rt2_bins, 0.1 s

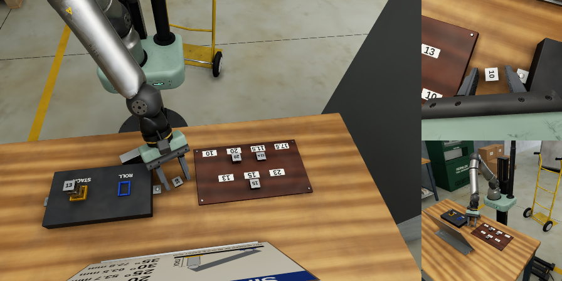R 576 171 838, 49 20 -85, 39 -92 0, 48. Camera 855 223 1446, -54 7 -84, 12 99 1

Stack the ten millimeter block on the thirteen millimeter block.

0 128 128 128 128 128 128 236
